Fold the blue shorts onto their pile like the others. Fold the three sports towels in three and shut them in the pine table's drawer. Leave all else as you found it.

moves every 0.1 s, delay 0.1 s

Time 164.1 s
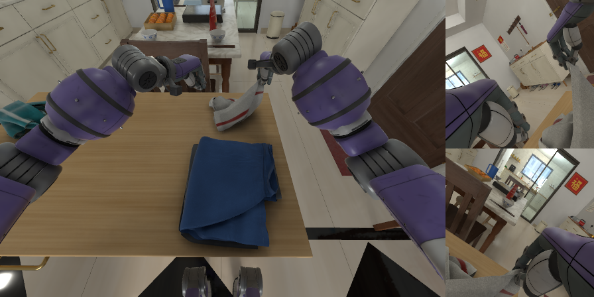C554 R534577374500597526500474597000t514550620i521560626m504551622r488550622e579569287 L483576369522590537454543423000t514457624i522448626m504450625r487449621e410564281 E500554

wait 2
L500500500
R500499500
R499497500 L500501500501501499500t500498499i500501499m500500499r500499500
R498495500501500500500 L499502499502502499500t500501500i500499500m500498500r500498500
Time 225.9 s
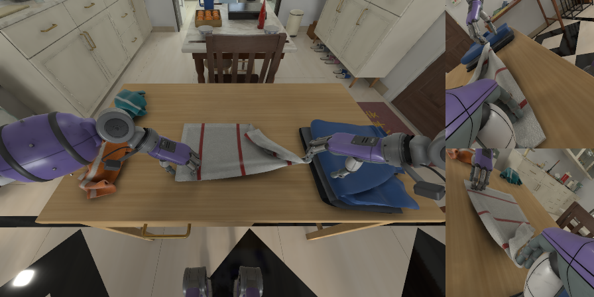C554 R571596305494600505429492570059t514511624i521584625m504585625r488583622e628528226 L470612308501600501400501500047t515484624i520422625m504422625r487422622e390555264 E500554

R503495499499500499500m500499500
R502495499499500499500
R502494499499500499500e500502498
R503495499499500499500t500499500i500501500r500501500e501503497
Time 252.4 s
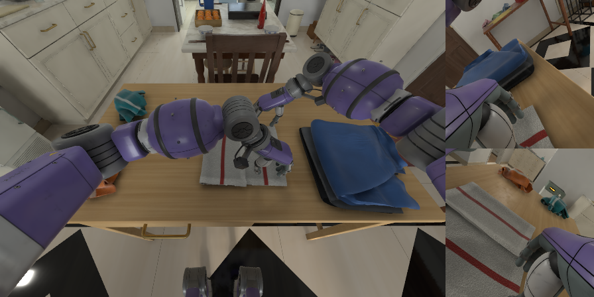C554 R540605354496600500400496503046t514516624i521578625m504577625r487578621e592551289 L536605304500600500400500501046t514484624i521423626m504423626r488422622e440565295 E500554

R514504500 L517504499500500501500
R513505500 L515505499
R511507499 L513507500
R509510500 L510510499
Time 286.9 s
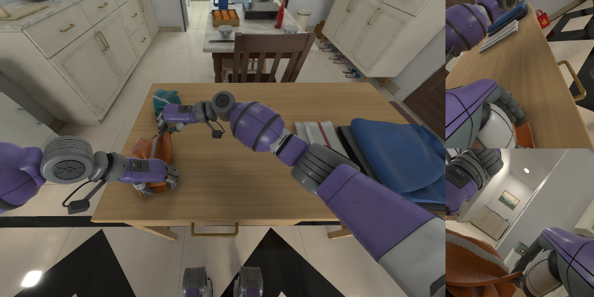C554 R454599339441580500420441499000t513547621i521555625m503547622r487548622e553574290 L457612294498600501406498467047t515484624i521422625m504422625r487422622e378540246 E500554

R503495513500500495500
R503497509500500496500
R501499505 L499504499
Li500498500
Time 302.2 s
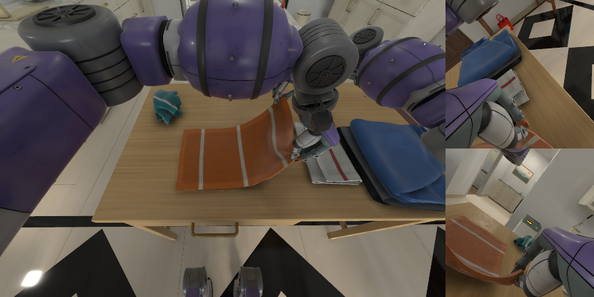C554 R548583356465594501406465501000t513548621i521555625m503547622r487548622e597547286 L546582302474596501404474499000t516455622i521442626m504443625r487449621e462527304 E500554

R508508500 L508508500500500499500
L502503500
L500500500
hold
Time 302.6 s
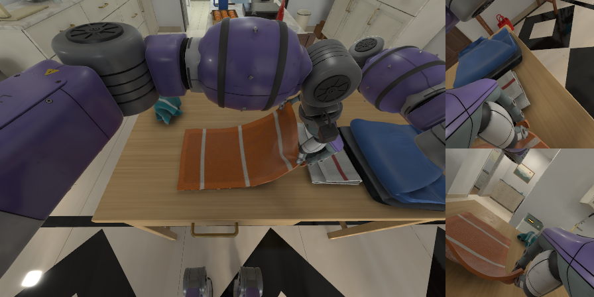C554 R552587356466594500406466501000t513548621i521555625m503547622r487548622e596548287 L551586302474597500403474499000t516455622i521442626m504443625r487449621e466530304 E500554

hold
hold
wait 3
R494501500500500497500 L495502499500500497500
R487502500500499493500 L489504499500500494500
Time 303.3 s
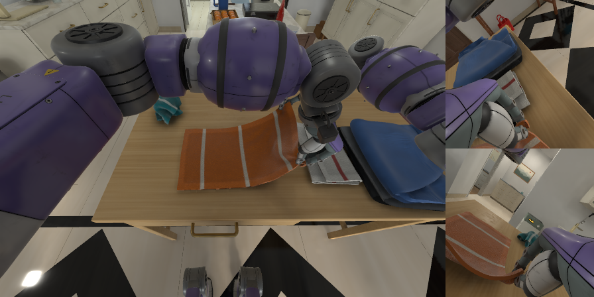C554 R552587356466594500406466501000t513548621i521555625m503547622r487548622e596548287 L551586302475597501403475499000t516455622i521442626m504443625r487449621e465530304 E500554

R479504499500498489500 L482506499499499490500
R475506498500497486500 L478507498499499487500
R474508498500498484500e493491509 L476509498500499486500e453516498
R473508499500499484500e491490509 L476510498500499486500
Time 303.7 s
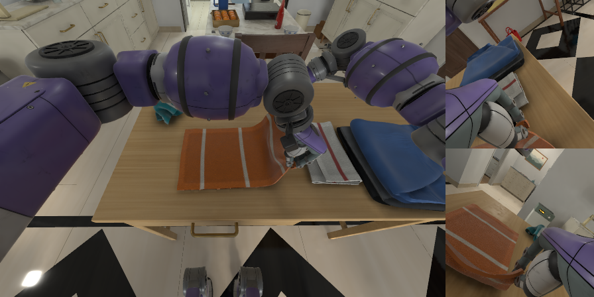C554 R544589355482598499402482498000t513548621i521555625m503547622r487548622e595546288 L544589301490599500401490498000t516455622i521442626m504443625r487449621e453535304 E500554

R474509499500500484500e487492511 L478511499500500486500
R474510499501500484500e484492512 L478512499500500486500
R475512499501500484500 L478512499500500486500
R476514498500500485500 L479513498500500487500
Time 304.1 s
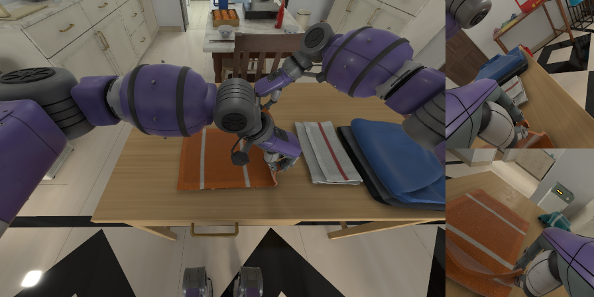C554 R535592355505600500400505498000t513548621i521555626m502547622r487548622e590542293 L536593301509600500400509498000t516455622i521442626m504443626r487449621e435542301 E500554

R477516499500500487500 L479516498500500488500
R478516499500500489500 L480517499500500489500
R480518499500500489500 L482519499499500489500
R481519499500499489500 L484519499499500489500
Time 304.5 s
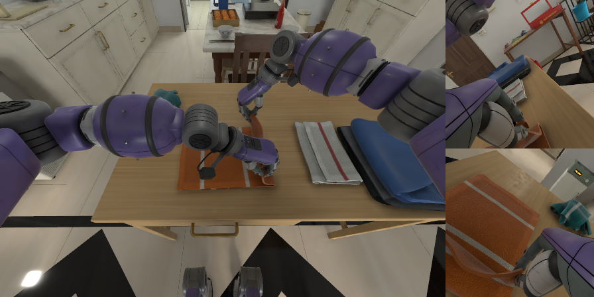C554 R526599354523597500403523498000t513548621i521555626m502547622r487548622e581541297 L528599300526596500404526497000t516455622i520442625m504443626r487449621e420551294 E500554

R485516499500500492500 L487517500500500491500
R489512499500500494500 L490513500500500494500
hold
R499502500 L499502500
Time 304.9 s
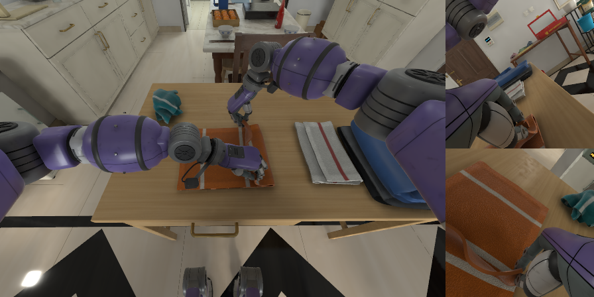C554 R521605354534594499406534497000t513548621i521555626m502547622r487548622e572542300 L523605300537593500407537497000t516455622i520443625m504443626r487449621e412556287 E500554

hold
L500500500
hold
hold
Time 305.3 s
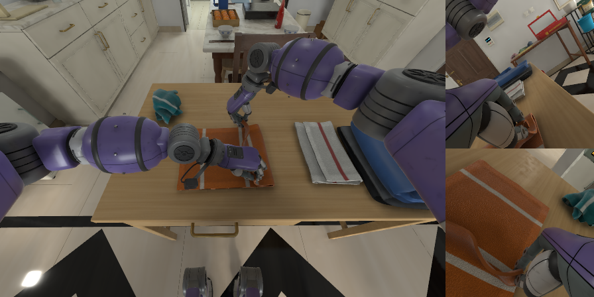C554 R521605354534594499406534497000t513548621i521555626m502547622r487548622e572542301 L523605300537593500407537497000t516455622i520443625m504443626r487449621e412556287 E500554

hold
hold
hold
hold
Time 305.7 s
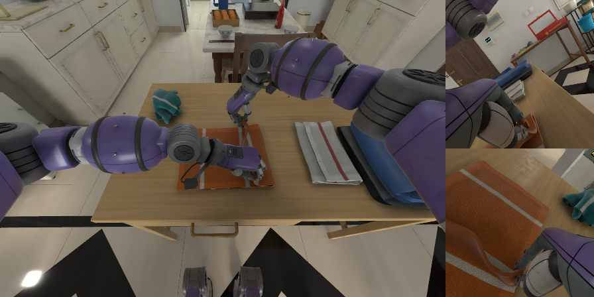C554 R521605354534594499406534497000t513548621i521555626m502547622r487548622e572542301 L523605300537593500407537497000t516455622i520443625m504443626r487449621e412556287 E500554

Rt508531481i498474487 Lt505466479i499525488
R500501500501500501500t506521489i498480491m502497498r500502500 L499501500501500501500t503476487i499519492m500510495r500498500
R500501500501500502500t503501499i499494497m502505501r500508500 L499501500501500502500t500496498i500507497m500503498r500494500
R500502500500500503500t502491503i499500499m501508502r500508500 L498501500500500503500t499508502i501500500m500499500r500493500
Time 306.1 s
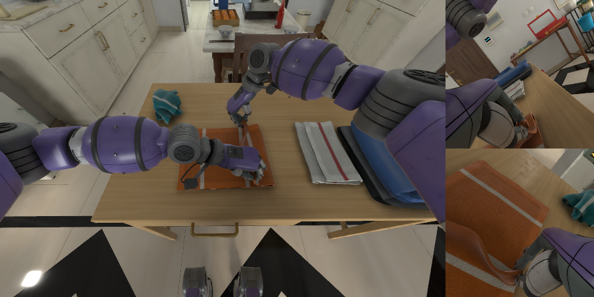C554 R521605354533594500406533498000t514548621i523555626m503548623r487549622e572542300 L523605300536593500407536498000t516455622i519442625m504443626r487448621e412556287 E500554

R500502500500500503500t501483503i498507499m500511502r500513501 L498501500500500503500t499514502i502495500m500495500r500491500
R500502500500500503500t502485504i498502500m500506502r500505500 L498502500500500503500t498510502i501499500m500497500r500496500
R499501500500499504500t502483502i498507499m500510501r500507500 L498502500501500504500t499514501i500493500m500493500r500493500
R499502500500499506500t501495501i499504500r500502499 L497501500500500505500t500503500i500498500m500498500r500498500
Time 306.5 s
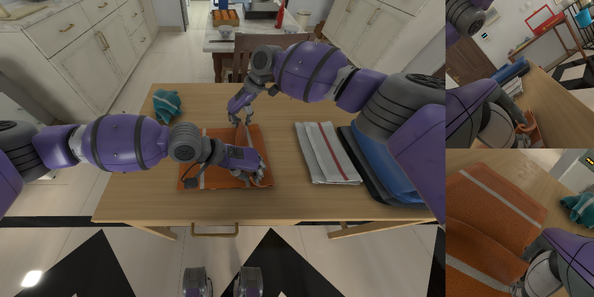C554 R521606354530596500404530498009t515535624i521560625m504558625r487560622e573544300 L522606300533595500405533498012t515467624i521439625m504440625r487439621e412555287 E500554

R499502500500500507500t500494500i499510499m501513501r500508500 L497502499500500507500t500506500i500493500m500493500r500493500
R498502499500500508500t499501500i500504500m501508501r500503500 L498502499500500508500t500499500i500498500m500498500r500498500
R497502500500500509500t499495499i500508499m501512500r500508500 L498502499500500509500t500505500i500493500m500493500r500493500
R497503500500500510500t500498499i500503499m500508500r500504500e507507496 L496502500500500509500t500501500i500499500m500499500r500498500
